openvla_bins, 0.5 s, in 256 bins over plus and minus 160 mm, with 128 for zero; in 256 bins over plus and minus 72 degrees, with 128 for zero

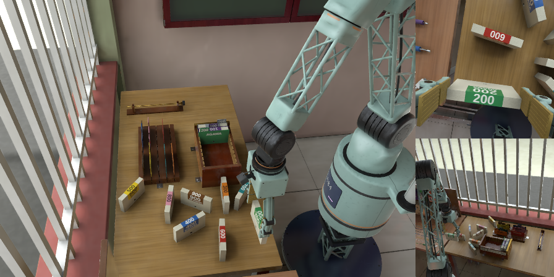R 160 243 1177, -2 73 68, -19 -67 72, 120. Base. Camera 1156, 2 -72 -69

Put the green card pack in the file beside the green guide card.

100 54 188 131 94 97 169 128 128 128
